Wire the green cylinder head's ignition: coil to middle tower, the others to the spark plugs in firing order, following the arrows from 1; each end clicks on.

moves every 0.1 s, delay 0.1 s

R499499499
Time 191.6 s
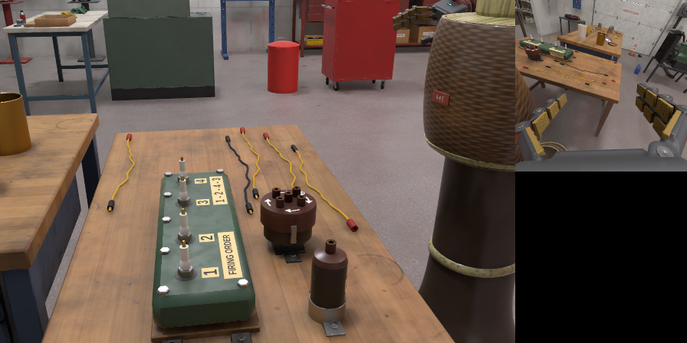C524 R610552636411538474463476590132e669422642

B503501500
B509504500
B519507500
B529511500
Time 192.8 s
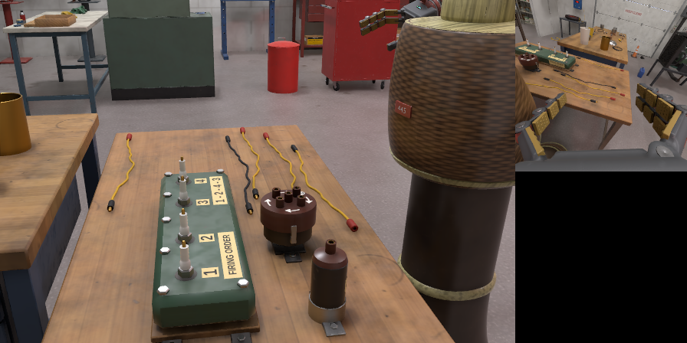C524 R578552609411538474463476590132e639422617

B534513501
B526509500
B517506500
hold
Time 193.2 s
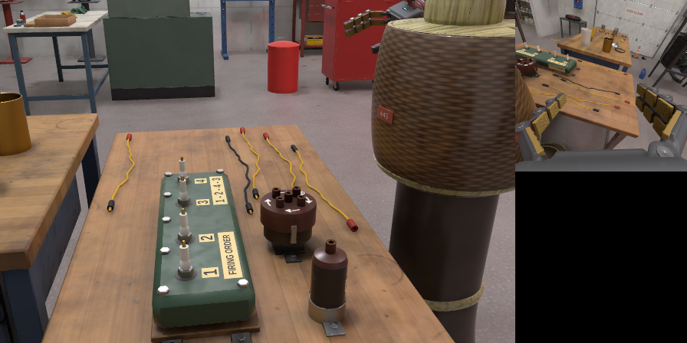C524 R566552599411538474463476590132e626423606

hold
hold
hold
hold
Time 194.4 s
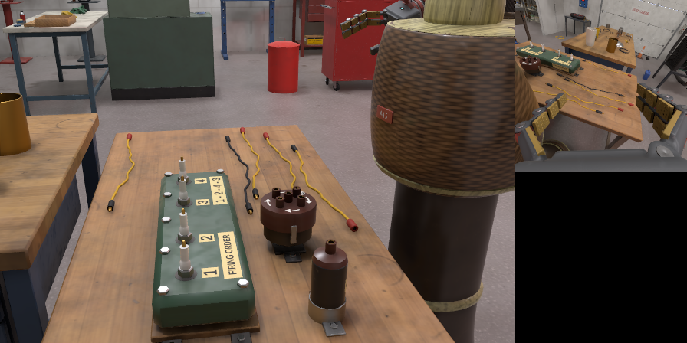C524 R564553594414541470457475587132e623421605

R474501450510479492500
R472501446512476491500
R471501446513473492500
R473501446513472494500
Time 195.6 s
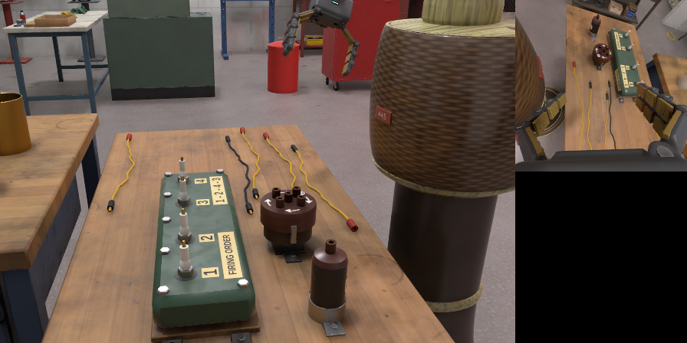C524 R530556532478575438408462487132e566402564

R473502446503480504500
R474502445501486504500
R474502445500492503500
R474502445
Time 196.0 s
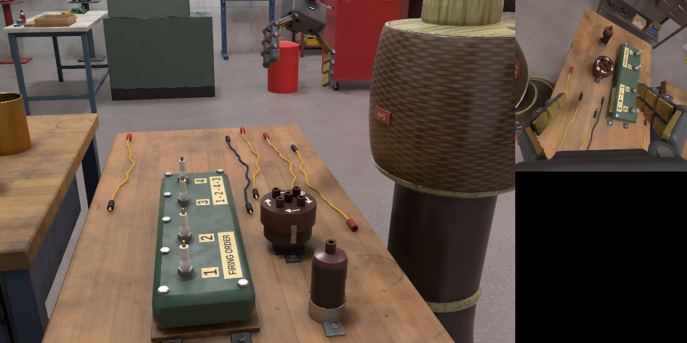C524 R519558509492577437416460462132e554403547

R475502448
R478501454
R482501463
R487500474
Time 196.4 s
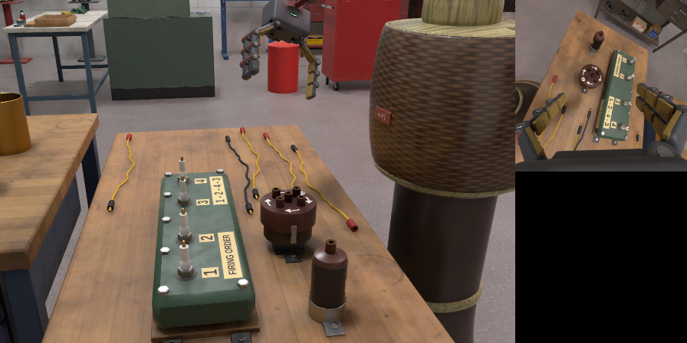C524 R509559488492577437417460461132e548406532

R492499485
R496498494
hold
hold
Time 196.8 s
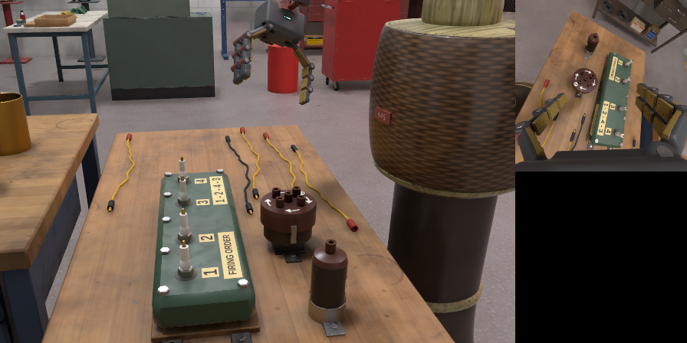C524 R506559482492577437417459461132e547407527

hold
hold
R501498501
hold
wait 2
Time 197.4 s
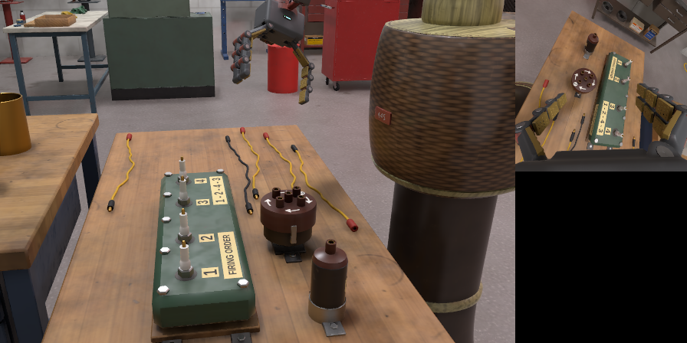C524 R506559482491577436417459462132e547407528

R501489505501498502460
R501481510502494504460
R501480522505485509460
R503490531508476514500
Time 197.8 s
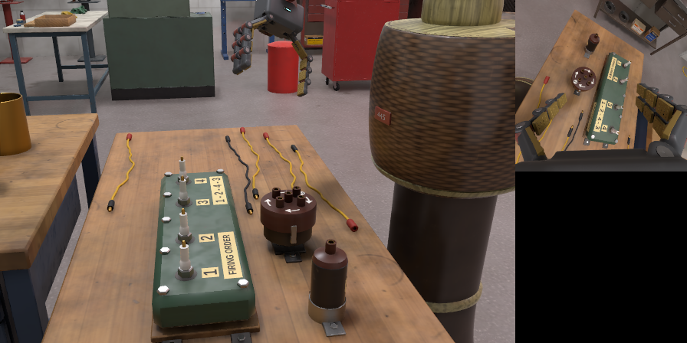C524 R506555485492578437421456456132e550404528

R501504535509469518500e497500511
R500517532510465519460e488508508
R500526524510463519460
R500531515510463519460
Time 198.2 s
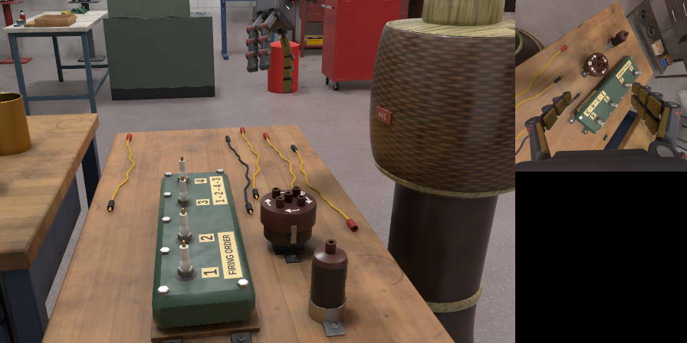C524 R506558498497584445462449423113e551403533

R501532508509462519460
R501531504509462518460
R499531501508462517460
R497531500508462516460
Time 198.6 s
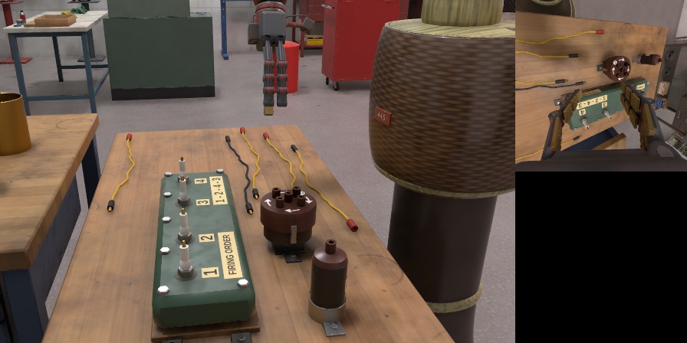C524 R505571501502590456521457412076e545411532

R495531499508461516460
R492530498507460515468
R491530496506460514500
R488529495506460513500
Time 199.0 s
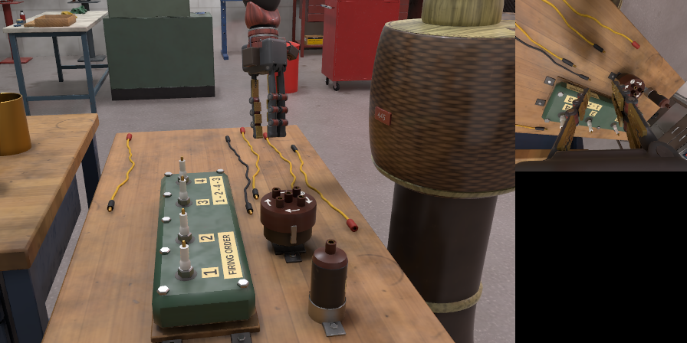C524 R502585500504594467573475437040e540421526

R487531494506460512500
R485532493506460511500
R487532493505464510500
R490529494504470508500e484527484
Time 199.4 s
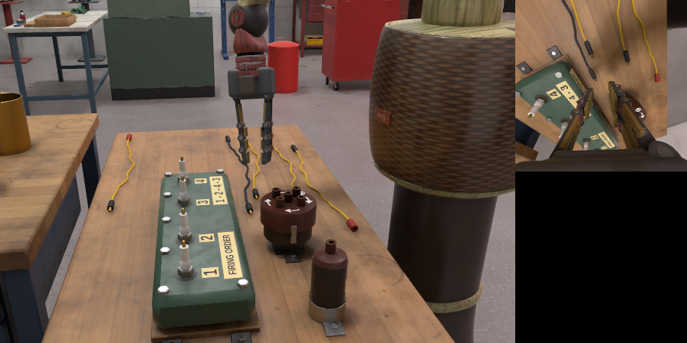C524 R496598498505597478599492487031e534433520

R496523495503478506500
R498516497502485505500
R501508499501492503500
R501502500
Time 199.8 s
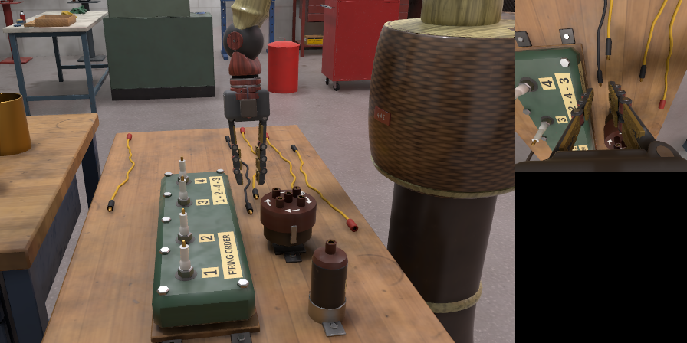C524 R494608495503598483599500516031e530442515

hold
hold
R500506505500501501496
R499514509499500503500
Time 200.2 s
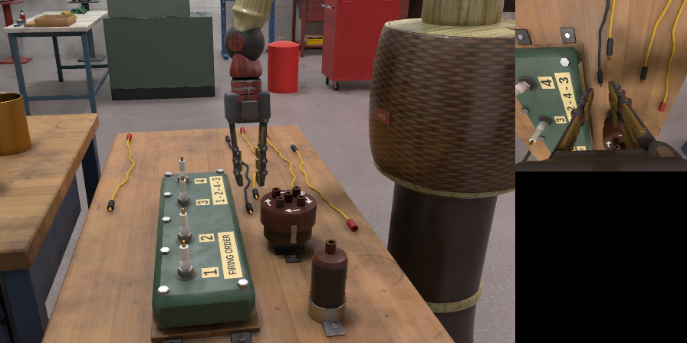C524 R494608495503599483599500517031e530442514

R500522510499500504500
R499524509499500506500
R500523505
R501518502
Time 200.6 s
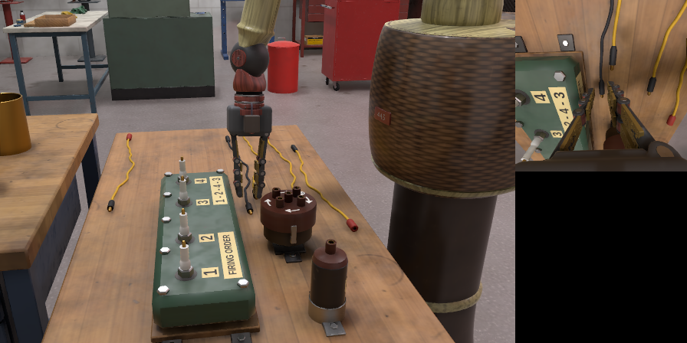C524 R493618499497598482598506517027e531450517

R500513500
R501509499
R501504499
R501500500
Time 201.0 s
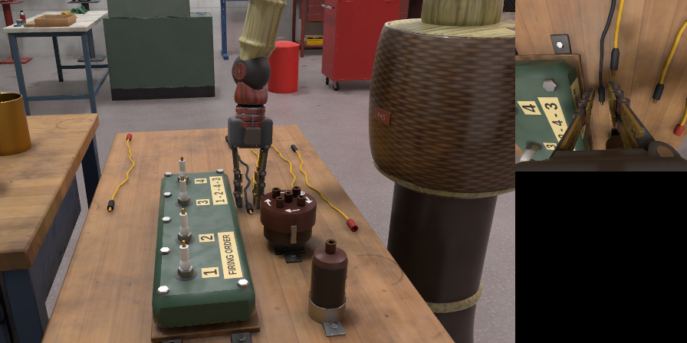C524 R493624499497598482598506517027e531457517

hold
hold
R501500500500500500473
hold
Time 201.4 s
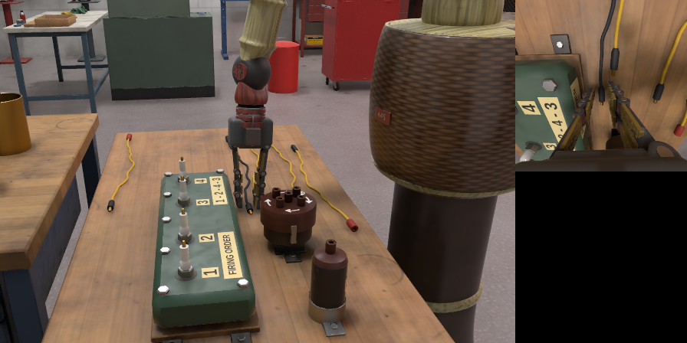C524 R493624499497598482598506517027e531457517

hold
R501501501499500501500
hold
hold
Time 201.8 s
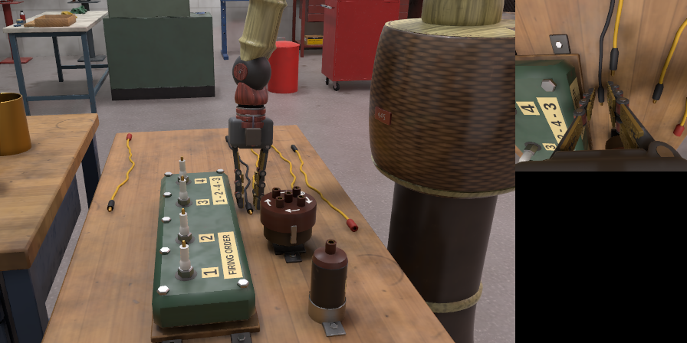C524 R494624499497598482598506517021e531457517

R498500500
hold
hold
hold
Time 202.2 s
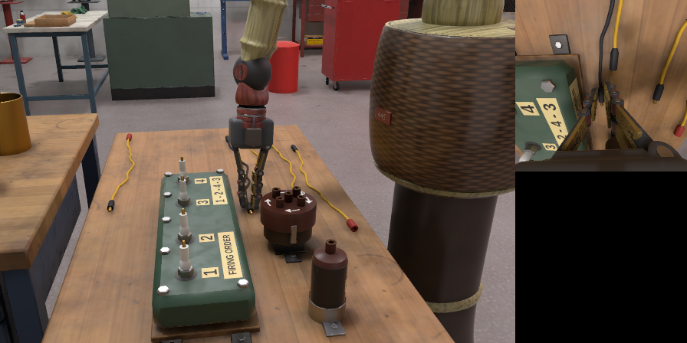C524 R493624499496598482598507517012e531457517

R501489500500499499500
R503478500501498498500
R512465501502495494500
R525459501505491489500
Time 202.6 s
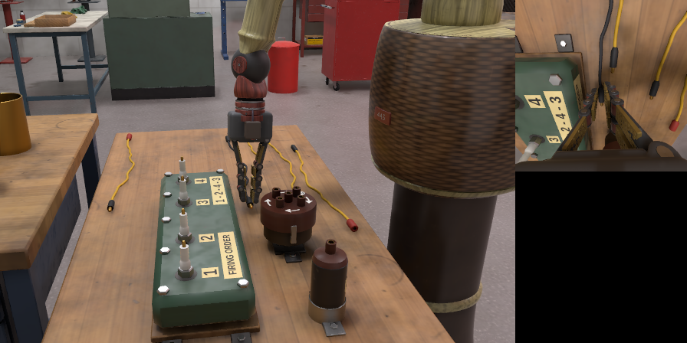C524 R494619499498598483598505519012e531453517

R536459500509488484500
R543465498514486481500
R546472495519485482500
R543475492524485485500
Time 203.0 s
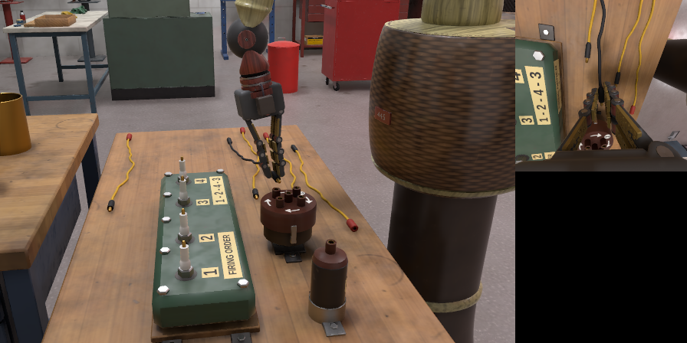C524 R508604498521598498592481534012e528438510

R539477487528485489500
R533477482529485494500
R526478478529485500500
R521479476529484505500
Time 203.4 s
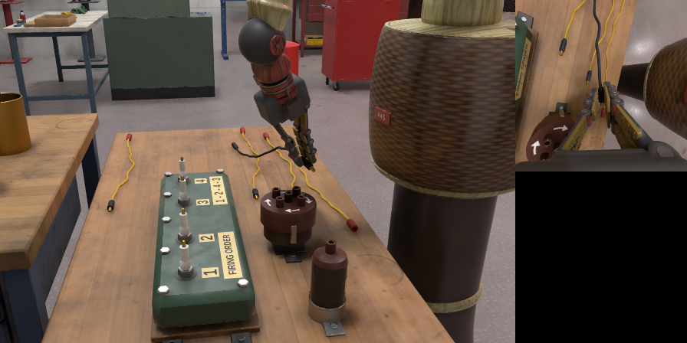C524 R523595491529588539581456540012e534436488

R514481474527484510500
R509482473525484513500
R504484473522483517500
R501485474520482519500
